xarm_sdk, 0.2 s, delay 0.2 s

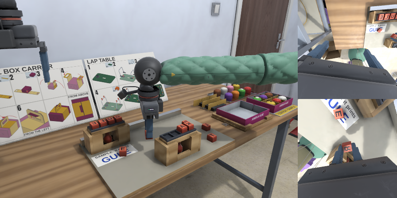R 730 120 870, 0 0 -100, 98 -17 0, 27. L 682 456 1096, 0 0 -100, 0 -100 0, 110. Camera 122 310 1227, 89 -28 -35, -30 -95 -1
right.set_servo_cartesian([729.5, 119.9, 869.8, 179.8, -0.2, 79.9])
right.set_gripper_position(206)
left.set_servo_cartesian([681.6, 456.0, 1096.1, 179.9, 0.1, 0.0])
left.set_gripper_position(850)

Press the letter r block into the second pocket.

right.set_servo_cartesian([721.7, 109.0, 944.0, 180.3, 0.0, 30.3])
right.set_gripper_position(0)
left.set_servo_cartesian([681.6, 456.1, 1095.9, 179.9, 0.2, 0.0])
